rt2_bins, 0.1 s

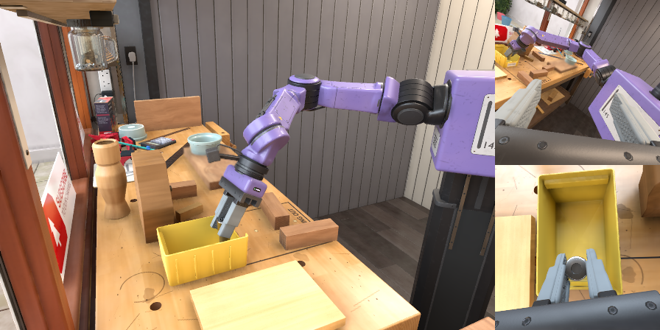R 534 -591 975, 41 -31 -86, -61 -80 0, 26. L 399 92 1255, -34 -94 -7, -91 31 27, 94. Camera 1060 -315 1346, -86 -36 -37, -38 92 -1

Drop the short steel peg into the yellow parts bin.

0 128 128 126 128 128 128 210 128 128 128 128 128 128 0
